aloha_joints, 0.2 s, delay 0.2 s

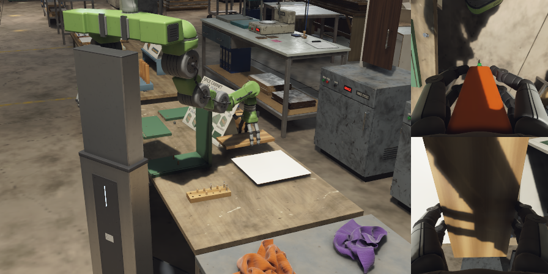R joints 1 29 25 38 144 112 87, 628 -205 73, 0 0 -100, 57 82 0, 124, tips 18 -71 147, 18 68 147, -18 69 147, -18 -71 146. L joints 63 -15 67 66 106 164 19, 261 552 191, 0 0 -100, -92 40 0, 35, tips 18 25 145, 18 -26 146, -18 -25 146, -18 26 146. Torso joints 784. Base. Camera -1297 -1253 988, 76 52 -39, 56 -83 0
[1.102, -0.270, 1.174, 1.155, 1.848, 2.857, 0.333, 0.28, 0.018, 0.025, 0.145, 0.018, -0.026, 0.146, -0.018, -0.025, 0.146, -0.018, 0.026, 0.146, 0.017, 0.505, 0.431, 0.670, 2.506, 1.952, 1.521, 0.98, 0.018, -0.071, 0.147, 0.018, 0.068, 0.147, -0.018, 0.069, 0.147, -0.018, -0.071, 0.146, 0.784, 0.000, 0.000, 0.000]

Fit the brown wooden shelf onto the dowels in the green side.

[1.104, -0.274, 1.181, 1.154, 1.846, 2.859, 0.330, 0.16, 0.018, -0.006, 0.130, 0.019, 0.017, 0.124, -0.017, 0.018, 0.123, -0.017, -0.017, 0.123, 0.048, 0.417, 0.536, 0.735, 2.438, 2.075, 1.514, 0.86, 0.018, -0.039, 0.152, 0.018, 0.015, 0.148, -0.018, 0.015, 0.148, -0.018, -0.014, 0.147, 0.784, 0.000, 0.000, 0.000]
